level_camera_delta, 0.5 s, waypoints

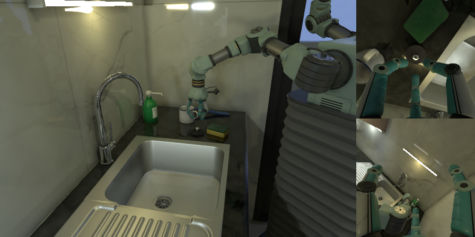R 395 -109 1067, -97 7 -24, -24 -4 97, 142, tips 0 -82 147, 71 41 147, -71 41 147. L 87 487 1119, 0 100 0, 66 0 -75, 37, tips 0 27 147, 23 -14 147, -23 -13 146. Camera 1434, -1 41 91, 100 2 0

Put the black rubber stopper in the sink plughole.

R500500500500500500500 L495572497500500500499t500500500i500500500m500500500
